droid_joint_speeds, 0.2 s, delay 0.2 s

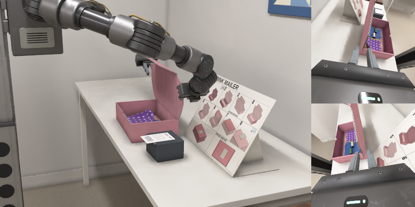R joints 71 47 -97 70 -34 46 37, 588 -255 988, 5 85 -53, 100 -4 2, 22. L joints 78 38 -114 62 -19 55 -134, 611 225 987, -3 -85 -53, -100 5 -2, 22. Torso joints 868. Base. Camera -32 -1623 1412, 33 90 -29, 94 -34 1

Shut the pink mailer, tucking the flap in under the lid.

[-0.09, -0.11, 0.04, -0.02, 0.05, -0.11, 0.03, 0.80, -0.09, -0.08, 0.04, 0.02, 0.05, -0.13, 0.02, 0.80, 0.000, 0.000, 0.000, 0.00]
